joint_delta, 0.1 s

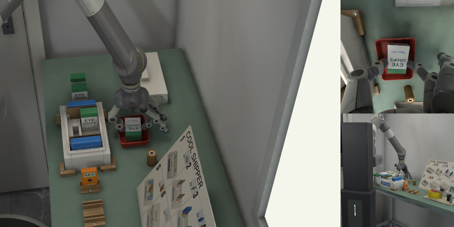R joints -9 56 -36 110 50 38 -41, 535 -181 42, 3 -2 -100, 81 -59 3, 49, tips 0 -37 175, 30 107 169, 0 36 177, -30 107 170. Torso joints 873. Base. Camera -331 -1225 1394, 51 51 -69, 74 -67 4

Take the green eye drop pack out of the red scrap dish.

R500501499499497503501485t500507499i500492505m500489498r500492505 B500500500
